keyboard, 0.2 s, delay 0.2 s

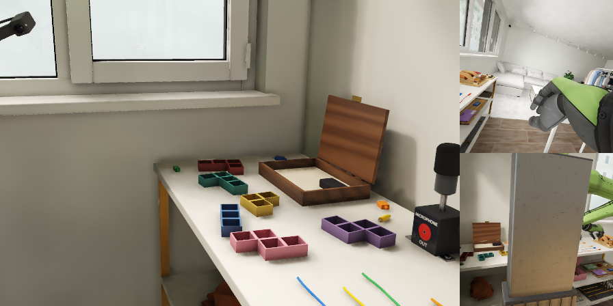R -242 110 394, 37 83 -41, -4 -43 -90, 13, tips 15 33 124, 23 61 126, 6 61 126, -10 40 66. Base. Camera 1154, 0 25 97, 100 -2 0

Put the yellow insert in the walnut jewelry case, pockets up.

B 46 0 0.1
